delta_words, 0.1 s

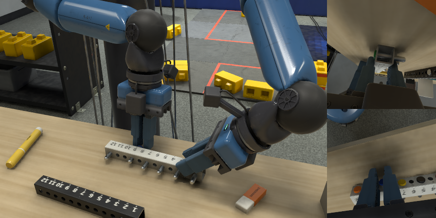R -53 408 550, -8 98 -16, 92 0 -40, 13. L 34 397 472, -68 67 29, -40 0 -92, 25. Camera 427, -2 52 86, 100 3 0

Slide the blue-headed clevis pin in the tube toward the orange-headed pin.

R right 9 up 1 away 21 tipaway 0 close 13 L up 1 tipaway 0 close 25
